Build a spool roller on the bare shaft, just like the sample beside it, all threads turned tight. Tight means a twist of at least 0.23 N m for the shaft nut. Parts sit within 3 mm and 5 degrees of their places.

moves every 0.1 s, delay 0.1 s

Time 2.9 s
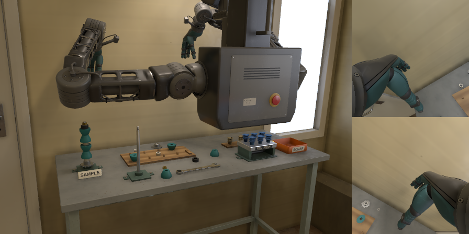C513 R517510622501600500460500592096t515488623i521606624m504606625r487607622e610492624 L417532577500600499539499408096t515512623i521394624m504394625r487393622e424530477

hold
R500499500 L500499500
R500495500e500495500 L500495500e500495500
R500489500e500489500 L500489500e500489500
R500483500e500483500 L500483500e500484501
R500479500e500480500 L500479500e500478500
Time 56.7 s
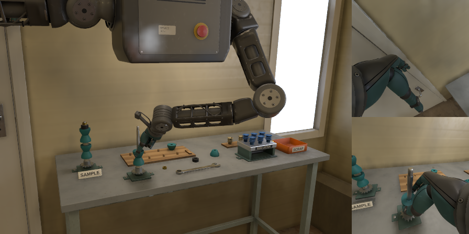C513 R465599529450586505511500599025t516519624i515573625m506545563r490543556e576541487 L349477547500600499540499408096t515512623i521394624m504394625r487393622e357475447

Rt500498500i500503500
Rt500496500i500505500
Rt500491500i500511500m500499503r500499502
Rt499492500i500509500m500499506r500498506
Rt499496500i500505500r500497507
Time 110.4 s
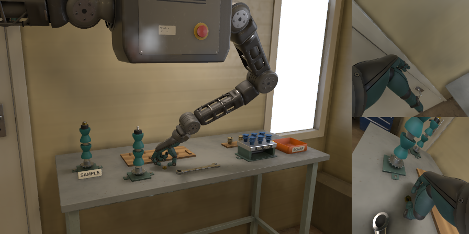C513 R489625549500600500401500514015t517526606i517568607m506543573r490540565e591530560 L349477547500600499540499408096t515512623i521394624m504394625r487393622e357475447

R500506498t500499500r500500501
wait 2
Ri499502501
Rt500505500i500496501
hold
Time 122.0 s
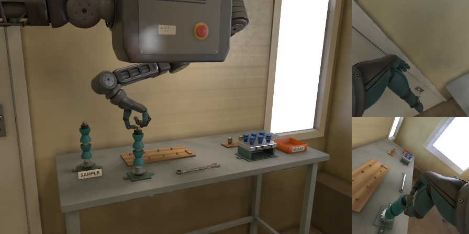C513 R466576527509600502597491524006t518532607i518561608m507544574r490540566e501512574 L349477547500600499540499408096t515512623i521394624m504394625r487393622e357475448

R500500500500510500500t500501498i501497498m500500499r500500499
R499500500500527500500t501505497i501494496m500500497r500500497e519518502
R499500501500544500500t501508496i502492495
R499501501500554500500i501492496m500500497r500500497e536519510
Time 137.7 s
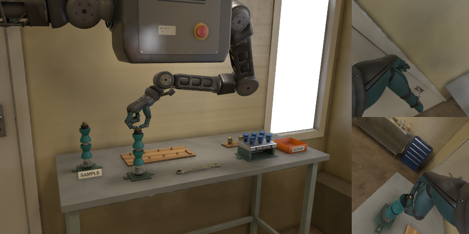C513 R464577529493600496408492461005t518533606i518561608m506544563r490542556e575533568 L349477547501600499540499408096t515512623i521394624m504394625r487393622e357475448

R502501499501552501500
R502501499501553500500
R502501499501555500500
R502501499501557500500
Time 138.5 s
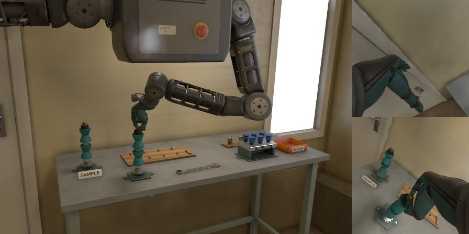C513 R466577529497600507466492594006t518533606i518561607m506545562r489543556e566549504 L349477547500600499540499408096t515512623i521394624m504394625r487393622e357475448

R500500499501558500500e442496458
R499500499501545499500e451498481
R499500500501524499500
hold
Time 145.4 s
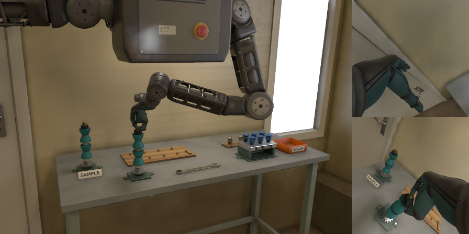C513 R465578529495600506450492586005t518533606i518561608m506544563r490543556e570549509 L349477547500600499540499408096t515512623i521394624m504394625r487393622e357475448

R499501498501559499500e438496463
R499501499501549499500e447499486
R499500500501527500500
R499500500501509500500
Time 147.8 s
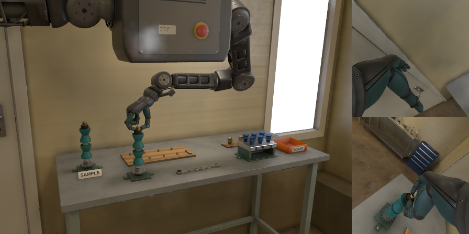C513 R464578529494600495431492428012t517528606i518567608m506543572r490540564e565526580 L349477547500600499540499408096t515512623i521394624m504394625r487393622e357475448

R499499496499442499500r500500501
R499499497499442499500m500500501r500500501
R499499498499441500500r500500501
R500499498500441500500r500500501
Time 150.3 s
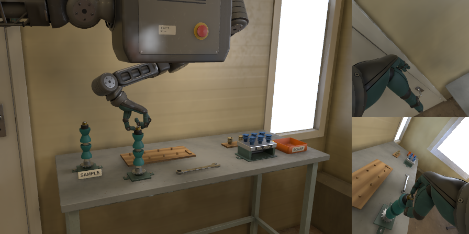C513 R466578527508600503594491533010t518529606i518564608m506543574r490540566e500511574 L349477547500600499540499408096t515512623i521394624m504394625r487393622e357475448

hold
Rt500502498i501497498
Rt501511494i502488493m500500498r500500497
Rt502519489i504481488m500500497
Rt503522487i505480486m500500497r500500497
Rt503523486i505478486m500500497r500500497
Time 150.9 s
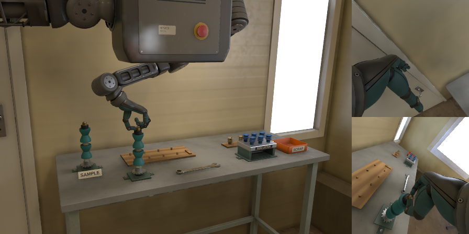C513 R466578527508600503594491532005t518533606i518560608m506544572r490540564e500511574 L349477547500600499540499408096t515512623i521394624m504394625r487393622e357475448

Rm500500497r500500497
Rm500500497r500500497
Ri505478485m500500497r500500497
R500501500500501500500
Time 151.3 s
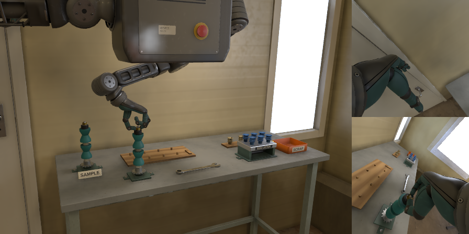C513 R466578527508600503594491532004t518533607i518560608m506544569r490540561e500511574 L349477547500600499540499408096t515512623i521394624m504394625r487393622e357475448

R500501500500508500500m500500497r500501497
R500501500500517500500
R499501500500532500500m500500497e521522501
R499501500500544500500m500501498r500501499
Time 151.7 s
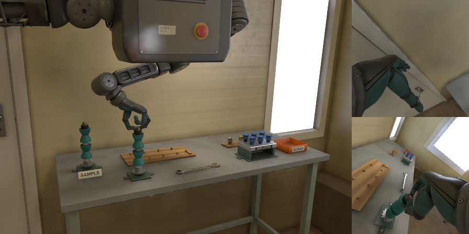C513 R466578527508600502597492522004t518533607i518560608m506544565r490541557e502512574 L349477547500600499540499408096t515512623i521394624m504394625r487393622e357475448

R500501501500551500500
R500501501500552500500e532505516
R500501501500553500500m500501499r500501499e535500520
R499501502500553499500
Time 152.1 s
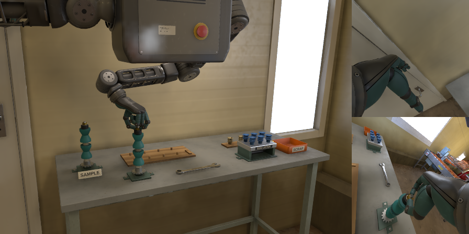C513 R465578527507600496591492458005t517533607i518560608m506544563r490542556e514520577 L349477547500600499540499408096t515512623i521394624m504394625r487393622e357475448

R500501502500553499500
R500501502500553500500e557518504
R501502502500553501500
R501502502500553500500
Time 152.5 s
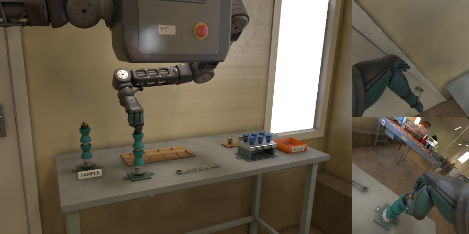C513 R464578527503600492530492405005t517533607i518560608m506545562r490543556e539525582 L349477547501600499540499408096t515512623i521394624m504394625r487393622e357475448

R501502502500552500500
R501502502500552500500
R501502502500553501500
R501502501500551501500
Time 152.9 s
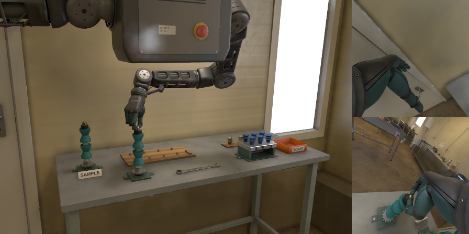C513 R464578528498600492468492406005t518533607i518560608m506545562r490543556e556528580 L349477547501600499540499408096t515512623i521394624m504394625r487393622e357475448

R501501501499540501500
R501501501499528500500
R501501501500522500500
R501501500500521500500
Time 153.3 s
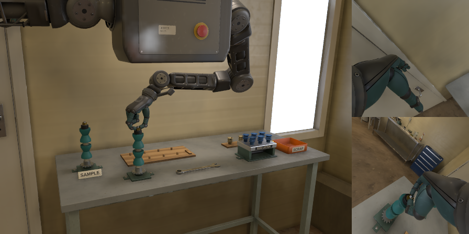C513 R464578528493600494422491438004t517534606i518560608m506545562r490543556e571531573 L349477547501600499540499408096t515512623i521394624m504394625r487393622e357475448

R501501500500520500500
R501501500500520500500
R501501500501520500500
R501501500501520500500
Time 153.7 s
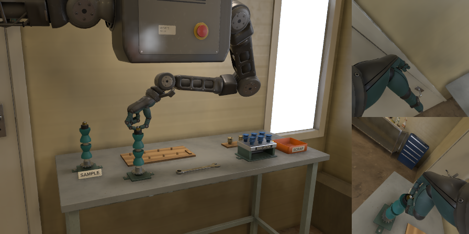C513 R464578529492600496408491462004t516534606i518560608m506545562r490543556e577534565 L349477547500600499540499408096t515512623i521394624m504394625r487393622e357475448

R501501500500520499500
R501501500500521499500
R501501500500521500500
R501501500501520500500
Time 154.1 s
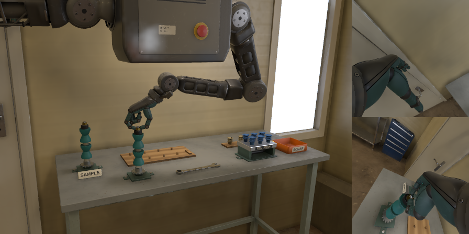C513 R464578529491600498401491489004t516534606i518560608m506545562r490543556e580539555 L349477547500600499540499408096t515512623i521394624m504394625r487393622e357475448

R501501500501520499500
R501501500500519499500
R501501499500513500500
hold
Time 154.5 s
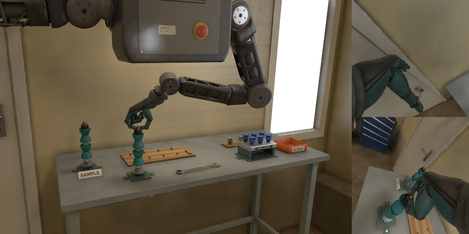C513 R465578529491600501402491518004t515534606i518560608m506545562r490543556e582543542 L349477547500600499540499408096t515512623i521394624m504394625r487393622e357475448

hold
Rt507522486
R500501500500502500500
R500501500500507500500
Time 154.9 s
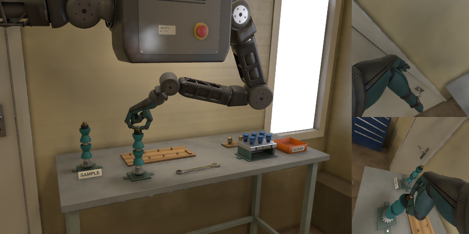C513 R465578529491600502402491520004t515534606i518560608m506545562r490543556e582543541 L349477547500600499540499408096t515512623i521394624m504394625r487393622e357475448

R501501499500513500500
R501501499500516499500
R500501499500516499500
R500501499500511500500
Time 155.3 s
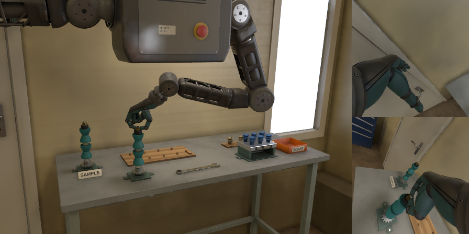C513 R465578529492600503407492536004t515534606i518560608m506545562r490543556e581545535 L349477547500600499540499408096t515512623i521394624m504394625r487393622e357475448

hold
hold
R500501499501499500500t506517490i503483489
R500501499501497500500t502506497i501494497
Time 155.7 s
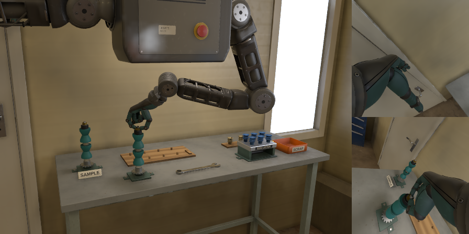C513 R465578529492600503409491542004t515534606i518560608m506545562r490543556e581546531 L349477547500600499540499408096t515512623i521394624m504394625r487393622e357475448

R500501499500494500500t500499500i500501500
R500501498500491500500t499496501i499503500
R500500499500486500500t499494501i499505500
R500500499500483500500
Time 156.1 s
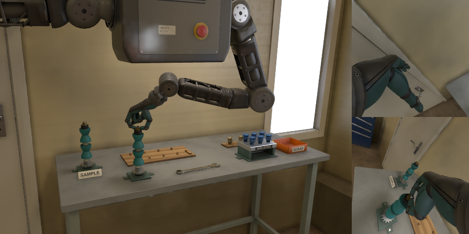C513 R464578529491600502405491530007t515533606i518563608m506545562r490543556e581545537 L349477547500600499540499408096t515512623i521394624m504394625r487393622e357475448

R500500500500485500500
R501500500500489500500t500495500
R501501500500493500500t500496500
Rt502500500i500501500m500499504r500499504
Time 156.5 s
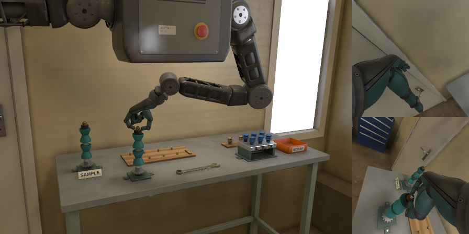C513 R465578529491600501401491514013t514528606i518565608m506545562r490543556e582543543 L349477547500600499540499408096t515512623i521394624m504394625r487393622e357475448

Rm500498507r500498506
Rm500498507r500498506
Rt503501500i500499499m500499508r500499507
R498500500500497500500t502503499i500496498m500500505r500499504
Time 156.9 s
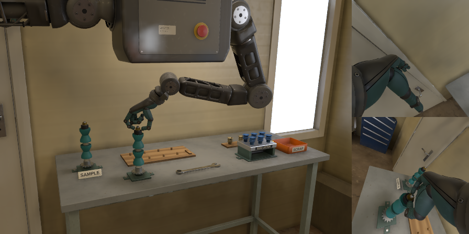C513 R465578529491600501401491513012t516528607i518566608m506543570r490541563e582543544 L349477547500600499540499408096t515512623i521394624m504394625r487393622e357475448

R497500500500495500500t502504498i500495498m500501501r500500501e496498512
R497500501500496500500t501504499m500500497r500500497e497498510
R499500501500498500500t500500501i500502501m500500501r500500501
Rm500500502
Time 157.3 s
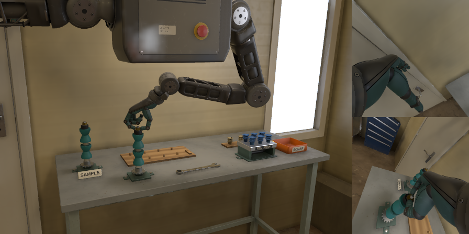C513 R464578529492600501401492508008t518530606i518562606m507543571r490540563e581542547 L349477547501600499540499408096t515512623i521394624m504394625r487393622e357475448

Rr500500503
R499500500i500496501m500500501
hold
hold
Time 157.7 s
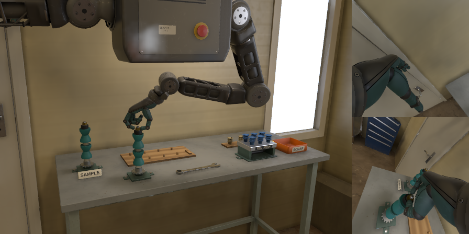C513 R464578529492600501401492507009t518529607i518563608m507543574r490540566e581542547 L349477547500600499540499408096t515512623i521394624m504394625r487393622e357475448

Ri501494500
hold
Rt500501499i500499499
Rt501511495i502492494m500500499r500500499
Rt501519490i503485489m500500497r500500497
Rt503525486i505479485
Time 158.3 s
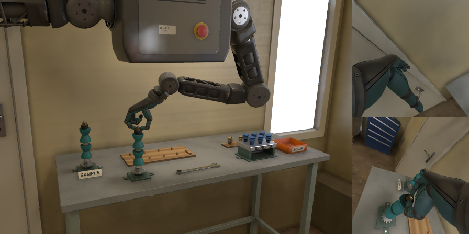C513 R464578529492600501401492507007t518529607i518559608m507543574r490540566e581542547 L349477547500600499540499408096t515512623i521394624m504394625r487393622e357475448

Rm500500497r500500497
Ri504478484m500500497r500500497
Rt503524485m500500497
Rm500500497r500500497
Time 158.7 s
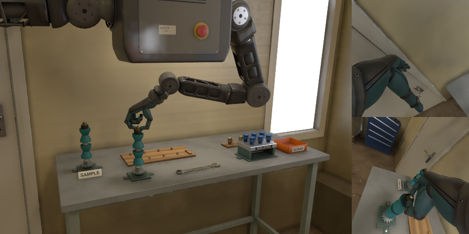C513 R464578529492600500401492507005t518531607i518559608m507543569r490540561e581542547 L349477547501600499540499408096t515512623i521394624m504394625r487393622e357475448

R498501500500501501500
R498501500500507501500m500500497r500501497
R499501500500513501500
R499501500500517500500
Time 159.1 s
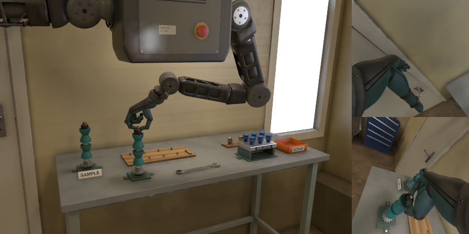C513 R464578529492600501401492510005t517531607i519560609m507543567r490541559e581542546 L349477547501600499540499408096t515512623i521394624m504394625r487393622e357475448

R499501500501518500500m500501498r500501498
R499501500501518500500
R499501501501517501500
R500501501500512501500
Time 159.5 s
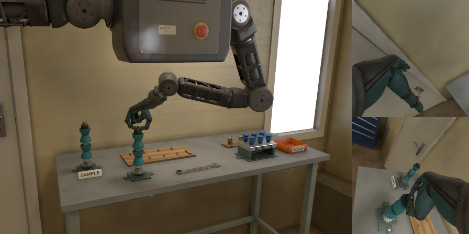C513 R464578529492600503406492533005t514532607i519560609m507544564r490542556e580545535 L349477547501600499540499408096t515512623i521394624m504394625r487393622e357475448

hold
hold
Rt509523484m500501499r500501500
Rt507518490i502482489
R500501501500499500500t503507497i501493497m500500499
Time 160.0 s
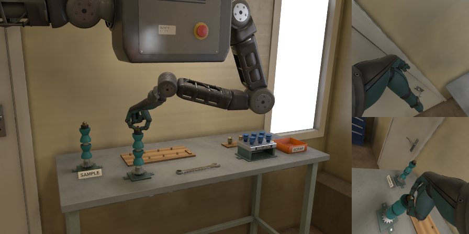C513 R464578528492600503410491542005t513532607i519560609m507545563r490543556e580546531 L349477547500600499540499408096t515512623i521394624m504394625r487393622e357475448

R499501501500496500500t500499500i500501500m500499501r500499500
R499502501500493500500t499496500i499503500
R499502501500491500500t499494500i499506500
R499501501500487500500t501494501i498507499m500499505r500499504
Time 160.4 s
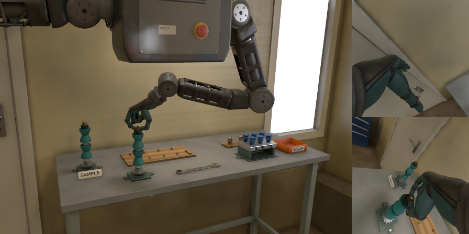C513 R464578529492600503407491536008t513530607i519561609m507544564r490542556e580546533 L349477547500600499540499408096t515512623i521394624m504394625r487393622e357475448

R500501501500483500500t503496500i498504499m500500506r500499505
R500501501500483500500t505497500i499501499m500500506r500499505
R500501500500486500500m500500506r500499506
R500500499500492500500t503498500r500499505
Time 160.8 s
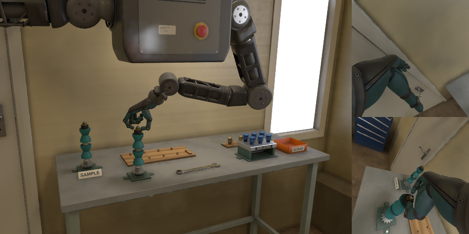C513 R464578529491600502402491515014t516526606i518566608m507544570r490541561e581544542 L349477547500600499540499408096t515512623i521394624m504394625r487393622e357475448

Rm500500503
Rt502500500r500500502
hold
Rt500504500i500499500
R500501500500499500500t498504499i500495498r500500499
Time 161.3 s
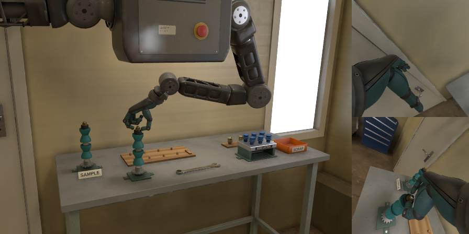C513 R464578529491600501401491511015t519525606i518566608m507544574r490540566e581543545 L349477547500600499540499408096t515512623i521394624m504394625r487393622e357475448

R500501500500498500500t499510497i502490496m500500497r500500497
Rt500515494i503485493
Rt501512496i502490496m500500497r500500497
Rt499499501i498506503m500500503r500500503
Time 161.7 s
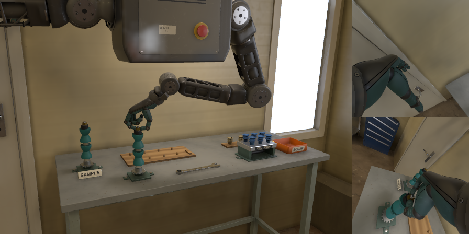C513 R464578529491600501401491509007t518530605i519560606m507544571r490540563e581542545 L349477547500600499540499408096t515512623i521394624m504394625r487393622e357475448

R499500500t499499501i498507502r500500503
Rt499503499i499499500
Rt501513495i502487494m500500498r500501498
Rt502521490i504478488m500500497r500500497
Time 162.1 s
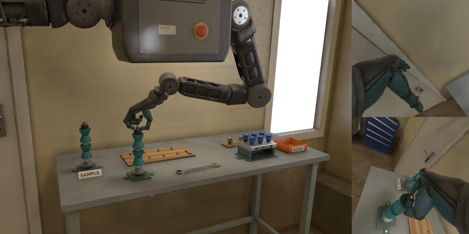C513 R464578529491600501401491509008t518530606i518563607m507543574r490540566e581542546 L349477547500600499540499408096t515512623i521394624m504394625r487393622e357475448

Rt503522487i505480487m500500497
Rt502524487i504480487m500500497r500500497
Rt502524487i504480487m500500497r500500497
Rm500500497
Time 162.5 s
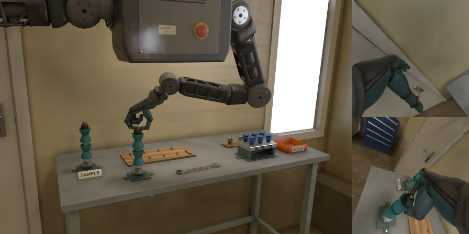C513 R465578529492600501401491509006t518531606i518560607m507544570r490540562e581542546 L349477547501600499540499408096t515512623i521394624m504394625r487393622e357475448

Rt503523486m500500497r500500497
hold
R499501501500501500500i505479486m500500497r500501497
R499501501500507500500
